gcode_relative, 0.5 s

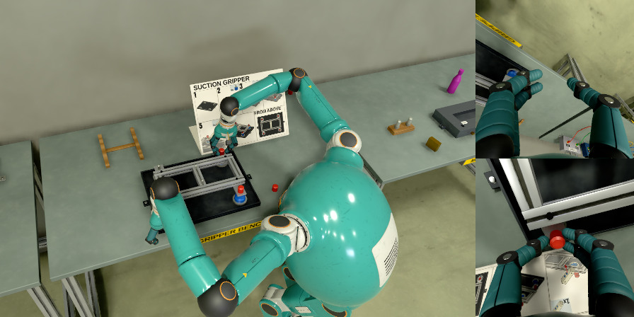R 513 -84 82, 8 3 -100, 70 71 7, 20, tips 0 -18 145, 12 19 147, -12 19 146. L 381 417 198, 14 0 -99, 0 100 0, 38, tips 0 28 145, 12 -27 147, -12 -27 147. Base. Camera -143 887 1242, 36 -60 -72, -82 -56 6

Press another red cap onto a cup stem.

T1 G91 G1 X-1.3 Y-2.3 Z15.0 A0.0 B0.0 C0.0 S31.6
T1 M100 (thumb) 0.0 -1.7 -0.2
T1 M100 (index) 0.0 0.4 0.0
T1 M100 (middle) 0.0 -0.1 0.0
